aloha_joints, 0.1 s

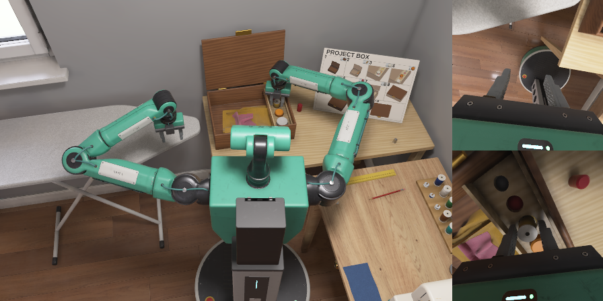R joints 103 25 -108 85 -77 79 -113, 654 -112 888, 0 -1 -100, -18 -98 1, 38. L joints 125 78 -90 137 -59 107 -106, 327 330 1055, 0 0 -100, 17 -98 1, 60. Torso joints 528. Base. Camera -711 64 2430, 58 3 -82, 2 -100 -3
[2.180, 1.365, -1.569, 2.400, -1.033, 1.862, -1.849, 0.54, 1.798, 0.442, -1.887, 1.481, -1.352, 1.379, -1.973, 0.34, 0.528, 0.000, 0.000, 0.000]

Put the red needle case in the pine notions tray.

[2.180, 1.365, -1.569, 2.400, -1.033, 1.862, -1.849, 0.54, 1.811, 0.442, -1.878, 1.479, -1.342, 1.396, -1.976, 0.34, 0.528, 0.000, 0.000, 0.000]
